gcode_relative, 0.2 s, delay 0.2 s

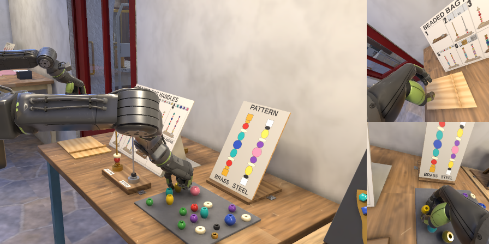R 571 -244 28, 15 26 -95, 84 -54 -1, 13, tips 15 27 124, 15 67 126, 6 44 74, -10 40 66, -21 40 59. L 522 331 208, 1 0 -100, -99 -17 -1, 25, tips 15 -27 125, 23 -67 125, 6 -66 126, -10 -40 66, -21 -39 60. Base. Camera -145 -1018 547, 66 70 -27, 73 -69 2

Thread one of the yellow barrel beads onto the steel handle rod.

T1 G91 G1 X0.0 Y0.0 Z0.0 A0.0 B0.0 C0.0 S7.4
T1 M100 (thumb) 0.1 0.2 -0.4
T1 M100 (index) 0.0 -1.5 -0.7
T2 G91 G1 X0.0 Y0.0 Z0.0 A0.0 B0.0 C0.0 S24.7
